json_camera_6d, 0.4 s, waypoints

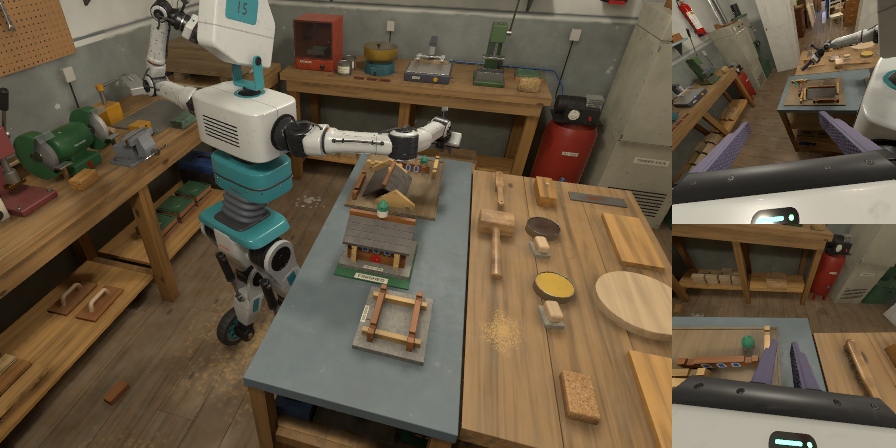R 442 -299 1687, 33 13 94, 90 27 -35, 24. L -397 -663 1583, 86 36 37, 3 68 -73, 128. Base. Camera 881, 1 -81 -59
{"right": {"position": [0.442, -0.299, 1.687], "rotation": [0.296, -0.955, 0.031, 0.897, 0.267, -0.353], "gripper": 0.024}, "left": {"position": [-0.397, -0.663, 1.583], "rotation": [0.516, -0.637, -0.572, 0.030, 0.681, -0.732], "gripper": 0.128}, "base": [0.000, 0.000, 0.000]}

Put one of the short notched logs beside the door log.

{"right": {"position": [0.443, -0.298, 1.684], "rotation": [0.304, -0.952, 0.026, 0.891, 0.274, -0.362], "gripper": 0.024}, "left": {"position": [-0.397, -0.663, 1.583], "rotation": [0.517, -0.637, -0.572, 0.029, 0.681, -0.732], "gripper": 0.128}, "base": [0.000, 0.000, 0.032]}
